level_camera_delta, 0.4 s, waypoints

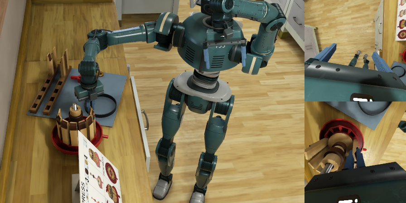R -185 1125 1189, 0 100 0, 85 0 52, 9. L 306 766 1062, 21 94 -27, -96 26 14, 110. Base. Camera 2239, 5 67 74, 100 -7 0

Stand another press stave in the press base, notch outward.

R500501500500501500515 L500500500 B500500500
